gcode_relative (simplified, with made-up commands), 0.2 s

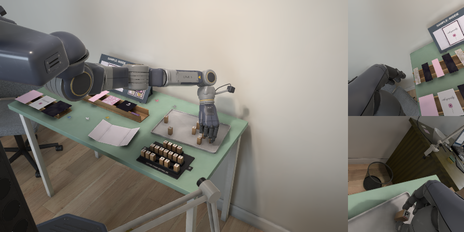R 455 -542 32, -1 0 -100, -92 -40 0, 11, tips 15 28 124, 15 65 126, 6 43 74, -10 41 66, -22 39 60. L 455 329 321, 0 0 -100, -100 0 0, 96, tips 15 12 123, 21 -106 124, 4 -106 125, -13 -107 122, -28 -104 102. Base. Camera -504 -684 801, 78 25 -57, 30 -95 0

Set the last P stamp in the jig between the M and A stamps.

T1 G91 G1 X0.0 Y0.0 Z0.0 A0.0 B0.0 C0.0 S7.3
T1 M100 (thumb) -0.9 4.2 -0.1
T1 M100 (index) -0.4 -4.1 0.1
